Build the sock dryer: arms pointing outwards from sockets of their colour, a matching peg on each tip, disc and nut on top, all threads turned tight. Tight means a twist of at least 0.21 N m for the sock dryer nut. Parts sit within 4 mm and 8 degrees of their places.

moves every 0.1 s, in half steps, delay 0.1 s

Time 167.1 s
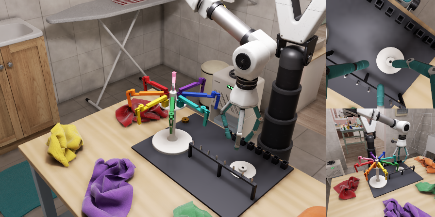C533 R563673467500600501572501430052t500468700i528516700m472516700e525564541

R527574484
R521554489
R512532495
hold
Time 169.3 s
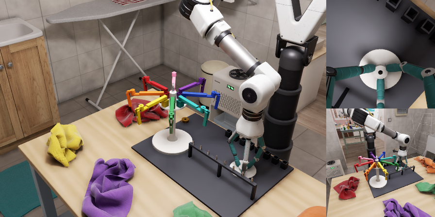C533 R569694463500600500572500430022t500482699i515509698m485508698e532579535

R506388496500506500500e485430509
R500366500500508500500e481416515
R492356503500510500500e478412523
R479354511502510500500e474414534
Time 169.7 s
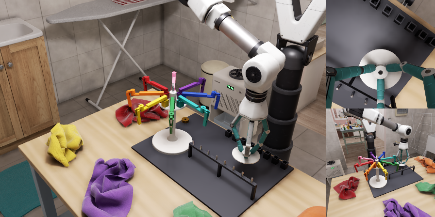C533 R569675463500600500569500428022t500483698i515509698m485509698e529568537

R467356518502512500500e471418542
R452360523502512500500e468420552
R440368530502512500500e466428560
R423380537502512500500i490492496e463438568
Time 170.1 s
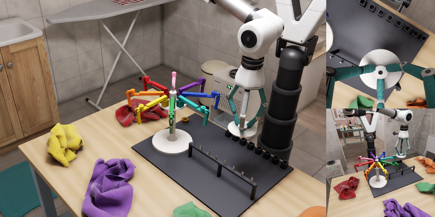C533 R563651465500600500564500423022t500483698i515509698m485509698e524554543

R411392544502512500500e461448575
R398408549502512500500e460458581
R388424554502512500500e460468585
R380442558502510500500e462478586
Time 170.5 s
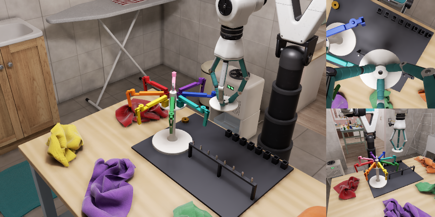C533 R544632474500600500558500419022t500483698i515509698m485509698e516542560

R375458559502508500500
R373478561
R376492557
R388504550500502502500e474518562
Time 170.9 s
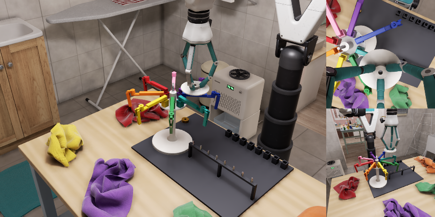C533 R525627483501600501555500417022t500483698i515509698m485509698e511541571

R409510542e480514549
R432514531t500508498i490491496e487510535
R452514523e490512523
R473508512
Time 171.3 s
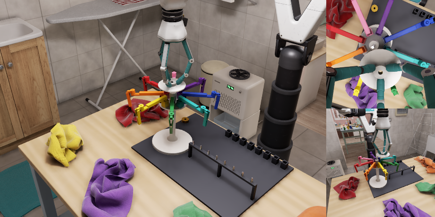C533 R508629490500600500554500416022t500482699i515508698m485508698e507544581

hold
hold
hold
hold
R511498517
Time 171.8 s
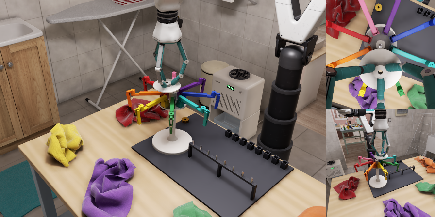C533 R506630491500600501555501416022t500482699i515508698m486508698e506544582

R520498531
R525498544
R529500546
R525506540
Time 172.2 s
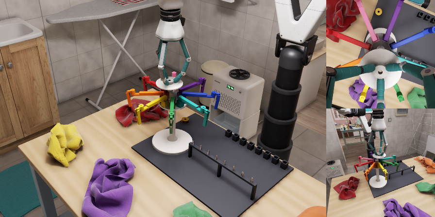C533 R509630497500600500554500416022t500482699i515508698m486508698e505544588

R520510529502500498500
R513510517t500509497i490492496m509493497
R507506509
R506504502
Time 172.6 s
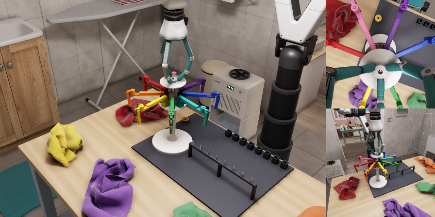C533 R511632501500600501554501416022t500482699i515508698m486508698e504545591

R504504500
R504508500
R504510500
hold
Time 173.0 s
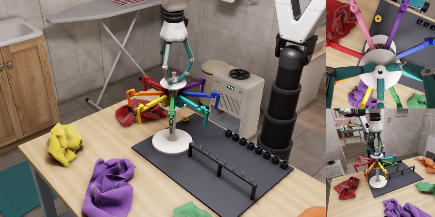C533 R511633501501600501554501416022t500482698i515508698m485508698e504546591

R504502500
hold
hold
R502512500e500502502
R502526500
